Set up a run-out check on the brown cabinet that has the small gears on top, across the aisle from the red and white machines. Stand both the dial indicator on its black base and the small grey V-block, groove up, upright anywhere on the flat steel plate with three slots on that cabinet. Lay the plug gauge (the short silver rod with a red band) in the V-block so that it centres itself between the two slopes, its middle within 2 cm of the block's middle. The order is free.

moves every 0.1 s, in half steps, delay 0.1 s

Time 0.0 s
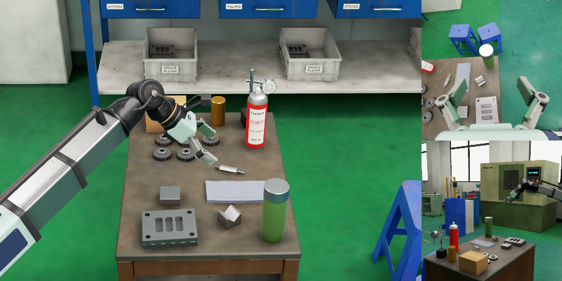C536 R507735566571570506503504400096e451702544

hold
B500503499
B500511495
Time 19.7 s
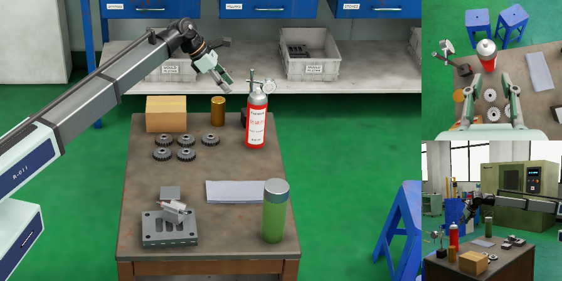C536 R520758687563577493490500400040e470718671

R559474626501488498500
R560488616501488498500
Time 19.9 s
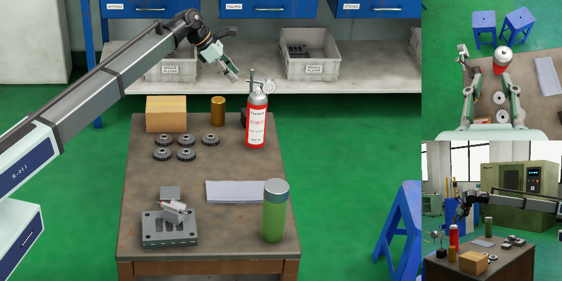C536 R525755699564577496494500400040e474715681

R551506587500490500500
R541518554500492500500
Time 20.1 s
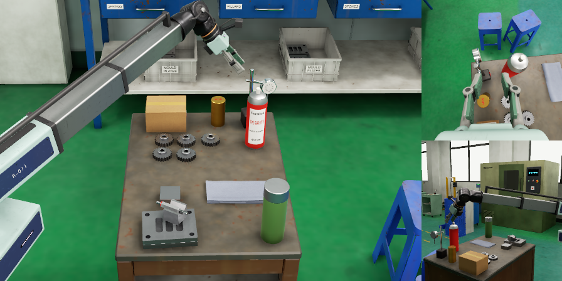C536 R530753709564577498497500400040e479713690

R526518525
hold
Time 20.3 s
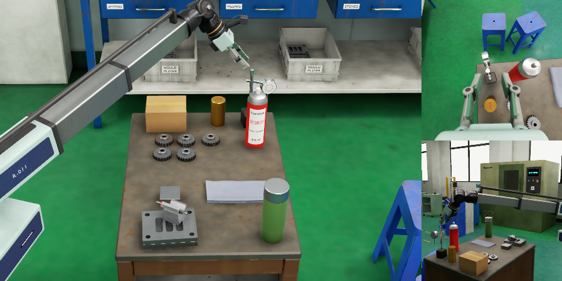C536 R534754715564577500500500400040e483714695

hold
hold
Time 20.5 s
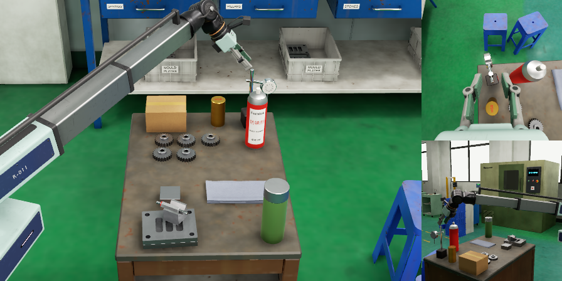C536 R535755716564577500501500400040e485715696

R504510501
R512522501
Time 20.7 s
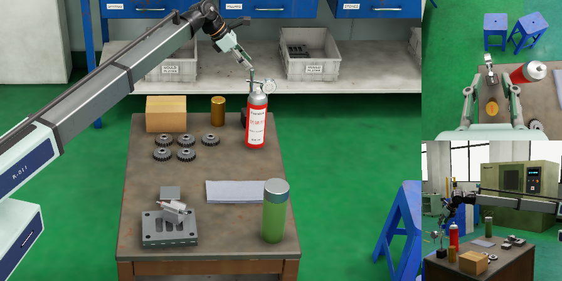C536 R535756716564577501501500400040e485715696

R519536502500502500500
R523542500
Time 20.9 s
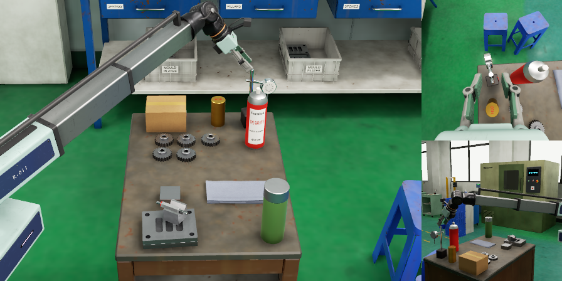C536 R536758716564577501501500400040e485716696

R520540500
R516532499
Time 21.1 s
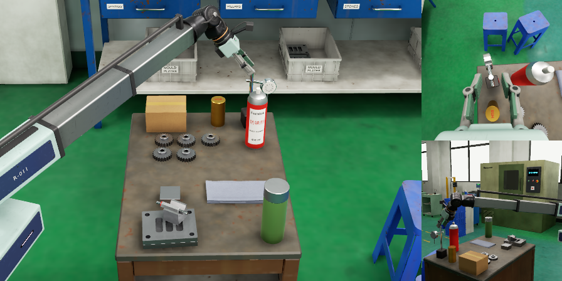C536 R538761716564577500500500400040e487720696

R510518500
hold
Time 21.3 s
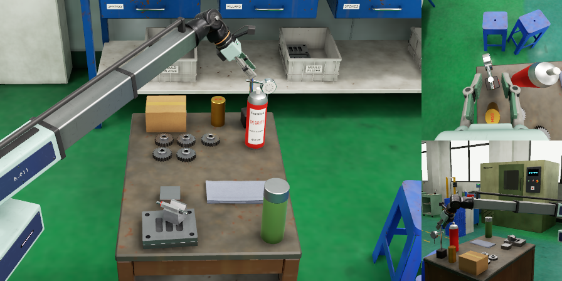C536 R540764716564577500500500400040e488722696

hold
hold
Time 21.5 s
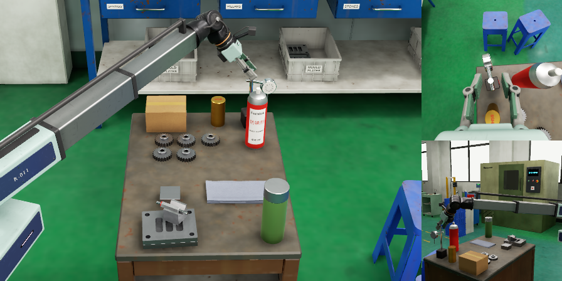C536 R540764716564577500500500400040e489723696

R500502500500500500460
hold
hold
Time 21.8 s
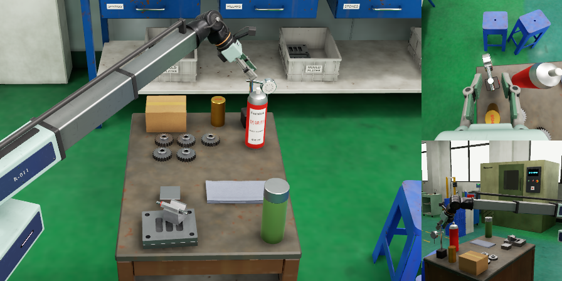C536 R540765716564577500500500400039e489723696

hold
hold
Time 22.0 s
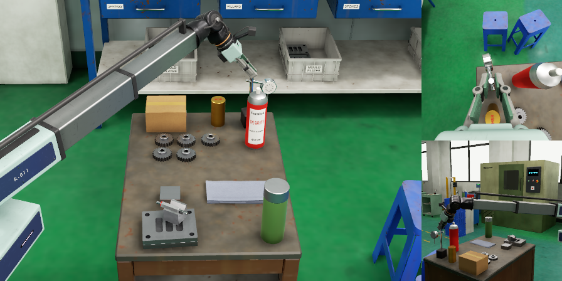C536 R540765716564577500500500400011e489723696

hold
R501498498
R514490498
R526478499
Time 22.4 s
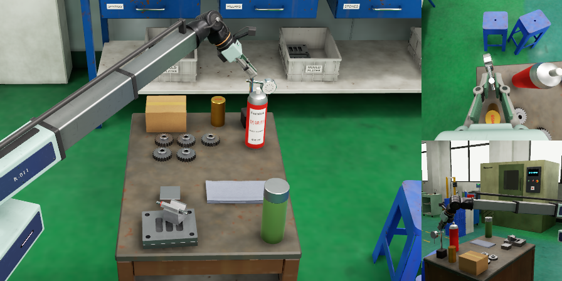C536 R540765716564577500500500400011e489723696

R530450498501502498500
R518418493500504497500
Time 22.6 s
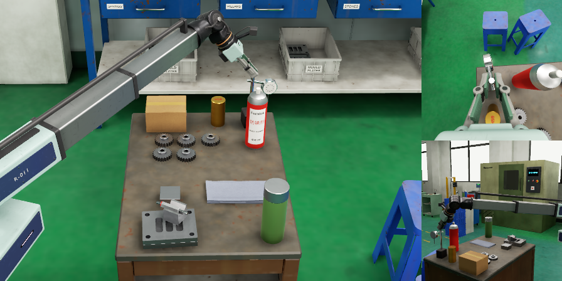C536 R542764716563577500500500400012e491723696

R494382485500506497500
R468358476500508497500
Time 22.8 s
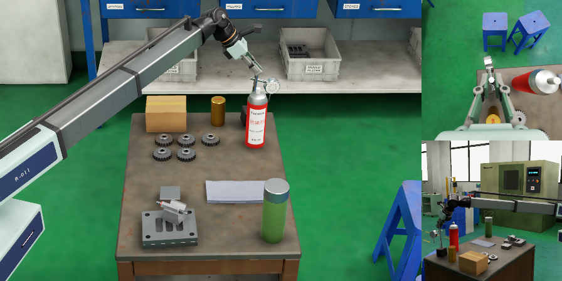C536 R545760716564577499499500400011e493719696

R448360460501510498500
R431370445501510498500
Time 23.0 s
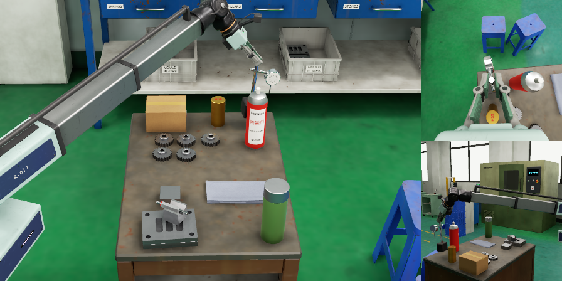C536 R543750715564577498497500400012e492710696

R419390428500512500500
R413410416498512499500
